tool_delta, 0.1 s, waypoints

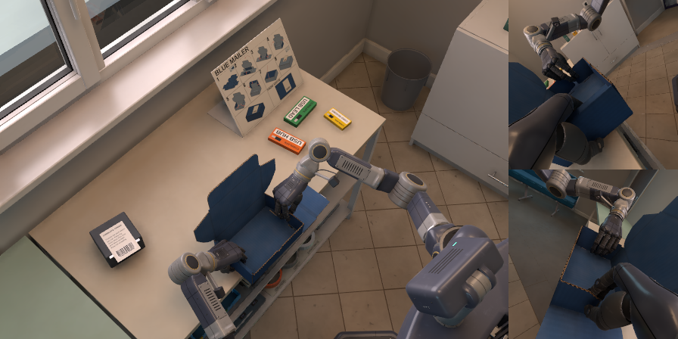R 112 1414 787, -5 97 -24, -79 -18 -58, 0, tips 15 38 124, 24 50 125, 6 53 125, -10 41 57, -22 41 51. L -48 1440 629, 16 98 13, -75 20 -63, 14, tips 15 -33 124, 21 -64 125, 4 -62 126, -12 -59 122, -27 -60 109. Base. Camera 1458, 0 83 56, 100 -1 0

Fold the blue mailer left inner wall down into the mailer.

R498500505500502501500t502513495i498494498m500494497r499501499l500501500 L501498498502499497501t501500500i500499500m500500499r500499500l500499500 B500500500
